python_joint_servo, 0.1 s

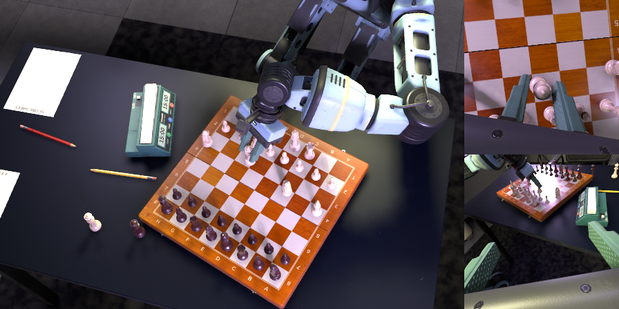R joints 44 64 49 143 -58 75 0, 339 -262 264, 49 78 -39, 85 -52 1, 110. L joints 121 43 -73 108 -110 88 51, 598 181 70, 40 -8 -91, -21 -98 -1, 29. Torso joints 228. Base. Camera 1041 638 1232, -31 -37 -88, -65 76 -8
right.servo_j([0.760, 1.113, 0.860, 2.502, -1.005, 1.316, -0.001])
right.gripper.move(0.110)
left.servo_j([2.112, 0.744, -1.282, 1.888, -1.926, 1.537, 0.885])
left.gripper.move(0.029)
torso.move(0.228)
base.move(0.000, 0.000, 0.000)

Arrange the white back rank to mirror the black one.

left.gripper.move(0.000)
